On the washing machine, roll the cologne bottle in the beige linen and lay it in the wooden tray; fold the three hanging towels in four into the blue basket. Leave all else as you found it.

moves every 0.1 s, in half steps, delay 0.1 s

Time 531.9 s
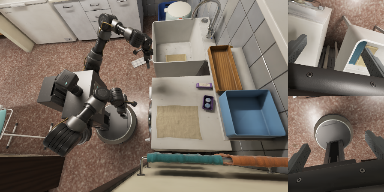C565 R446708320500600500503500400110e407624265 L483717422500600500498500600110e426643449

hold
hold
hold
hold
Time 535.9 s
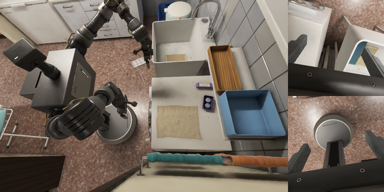C565 R446708320500600500503500400110e443592277 L483717422500600500498500600110e443618459

Re521490511 L500498500e508488501
Re515494508 Le507490499
Re514494507 Le506490500
hold
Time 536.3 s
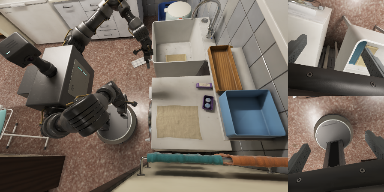C565 R446708320500600500503500400110e447590279 L484717422500600500498500600110e445615459

R500498500e508494506 Le503494500
Re505496503 L500498500
hold
hold
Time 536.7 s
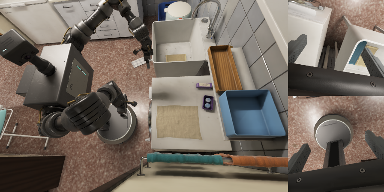C565 R446708320500600500503500400110e449590280 L484717422500600500498500600110e446614459

hold
hold
E512502
E539507
E571514
